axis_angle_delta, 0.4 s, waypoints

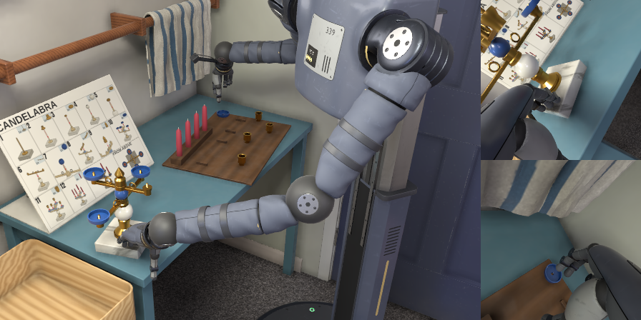R 63 -748 132, 1 1 -100, -31 -95 -1, 63, tips 15 8 125, 24 86 126, 6 86 126, -10 40 66, -22 39 59. L 527 -68 32, 12 -15 -98, -13 98 -17, 96, tips 15 12 123, 21 -105 124, 4 -106 125, -13 -107 122, -28 -104 102. Base. Camera 735 935 882, -36 -79 -49, -91 40 3

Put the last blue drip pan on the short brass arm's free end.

right position: -4.7 -6.9 -6.0; rotation: -0.03 0.01 -1.00 10.9; gripper: 6.3; thumb: 0.0 0.0 0.0; index: 0.0 0.0 0.0; middle: 0.0 0.0 0.0; ring: 0.0 0.0 0.0; little: 0.0 0.0 0.0
left position: -0.1 0.1 -0.3; rotation: 0.88 0.47 -0.08 0.8; thumb: 0.0 0.0 0.0; index: 0.0 0.0 0.0; middle: 0.0 0.4 0.1
base: 0.0 0.0 0.0
